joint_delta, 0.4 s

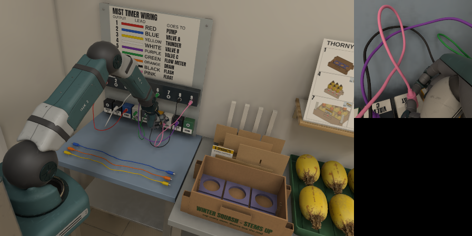R joints -6 53 86 9 -131, 747 41 79, 80 -37 -47, -18 59 -79, 2, tips 16 34 107, 18 58 109, 7 45 63. Torso joints 705. Camera -190 -500 779, 76 39 -52, 50 -86 9

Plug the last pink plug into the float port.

R502510468545473498t502509496i502490495m500501499
